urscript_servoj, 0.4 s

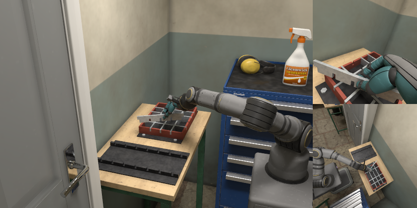R joints -66 56 -91 118 82 26 16, 552 -96 88, 54 13 -83, 34 -94 7, 0, tips 13 33 104, 20 45 106, 5 45 105. Torso joints 461. Base. Camera 173 1078 731, 30 -85 -43, -95 -32 -2
servoj([-1.1455, 0.9764, -1.5879, 2.0566, 1.4314, 0.4625, 0.2764])
rq_move(255)
set_thumb([0.013, 0.033, 0.104])
set_index([0.020, 0.045, 0.106])
set_middle([0.005, 0.045, 0.105])
set_torso([0.461])
set_base([0.000, 0.000, 0.0000])

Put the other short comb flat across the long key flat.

servoj([-1.0138, 1.2541, -1.6475, 1.9509, 1.2207, 0.6191, 0.8399])
set_thumb([0.019, 0.072, 0.079])
set_index([0.015, 0.024, 0.094])
set_middle([0.003, 0.027, 0.092])
